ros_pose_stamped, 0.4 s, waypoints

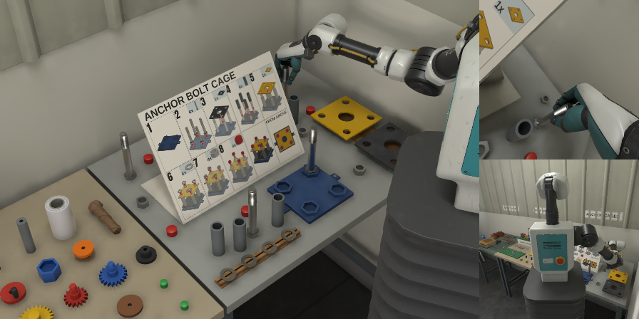R 526 -546 114, 8 -2 -100, 99 -13 8, 9, tips 17 36 126, 22 62 127, 3 59 127, -10 40 66, -21 39 60. Base. Camera 91 1035 1237, 26 -71 -66, -94 -33 -2
pose: {position: {x: 0.5264, y: -0.5463, z: 0.1135}, orientation: {x: 0.753, y: 0.657, z: 0.026, w: 0.033}}
gripper: {position: 0.0093}
thumb: {thumb_x: 0.0174, thumb_y: 0.0362, thumb_z: 0.1256}
index: {index_x: 0.0219, index_y: 0.0619, index_z: 0.1268}
middle: {middle_x: 0.0030, middle_y: 0.0591, middle_z: 0.1272}
ring: {ring_x: -0.0102, ring_y: 0.0404, ring_z: 0.0660}
little: {little_x: -0.0212, little_y: 0.0392, little_z: 0.0597}
base: {forward: 0.0000, left: 0.0000, turn_left: 0.000}

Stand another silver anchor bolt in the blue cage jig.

pose: {position: {x: 0.5271, y: -0.5469, z: 0.2670}, orientation: {x: 0.762, y: 0.645, z: 0.032, w: 0.042}}
gripper: {position: 0.0000}
thumb: {thumb_x: 0.0153, thumb_y: 0.0618, thumb_z: 0.1156}
index: {index_x: 0.0207, index_y: 0.0513, index_z: 0.1236}
middle: {middle_x: 0.0048, middle_y: 0.0433, middle_z: 0.1192}
ring: {ring_x: -0.0103, ring_y: 0.0404, ring_z: 0.0661}
little: {little_x: -0.0216, little_y: 0.0394, little_z: 0.0597}
base: {forward: 0.0001, left: 0.0001, turn_left: 0.000}
